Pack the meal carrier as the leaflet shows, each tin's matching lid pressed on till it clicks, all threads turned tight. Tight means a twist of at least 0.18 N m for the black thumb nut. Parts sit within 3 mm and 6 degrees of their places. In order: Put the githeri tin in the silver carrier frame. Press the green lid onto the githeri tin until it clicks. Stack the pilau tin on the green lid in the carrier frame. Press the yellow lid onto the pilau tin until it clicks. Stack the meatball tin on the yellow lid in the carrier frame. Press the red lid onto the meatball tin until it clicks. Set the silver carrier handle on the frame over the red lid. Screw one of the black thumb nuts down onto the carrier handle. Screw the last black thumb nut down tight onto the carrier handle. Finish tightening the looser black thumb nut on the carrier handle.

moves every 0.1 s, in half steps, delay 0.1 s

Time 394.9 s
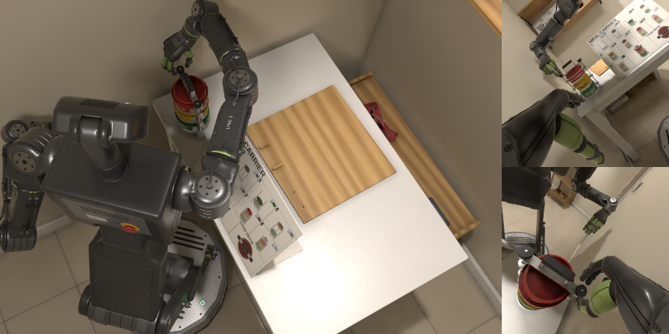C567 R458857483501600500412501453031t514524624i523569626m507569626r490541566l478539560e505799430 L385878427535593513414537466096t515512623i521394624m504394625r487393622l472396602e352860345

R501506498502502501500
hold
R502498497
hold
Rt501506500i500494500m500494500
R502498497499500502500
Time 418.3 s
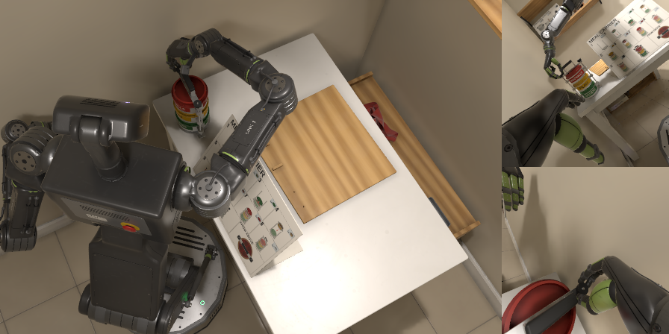C567 R458859484500600500413500550016t515531624i526562626m506562625r490543556l478542551e529791420 L385878427535593513414537466096t515512623i521394624m504394625r487393622l472396602e352860345

Rt502510497i498495498m500495498
Rt500499500i500501500m500501500
Rt500497500i501502500m501503500
Rt500495500i500504500m500505500
Rt500493500i500509500m500508500r500499502l500499501
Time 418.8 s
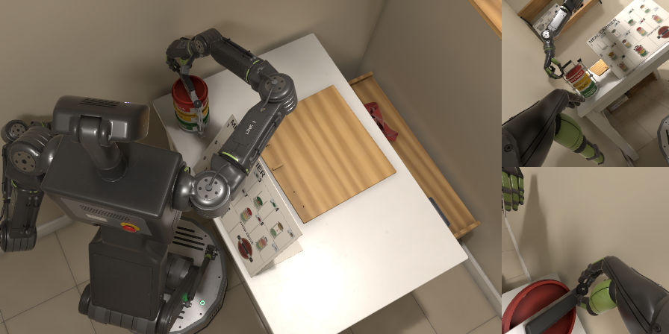C567 R458859484500600500413500550022t515528624i525564626m506565625r490543556l478542551e529791420 L385878427535593513414537466096t515512623i521394624m504394625r487393622l472396602e352860345

Rt500495500i499507500m500506500r500498506l501498505
Rt500498500i499504500m500502500r500499505l500498504
Ri499500500r500499503l501498506
Rt500501500r500498503
Rr500498504l501499504
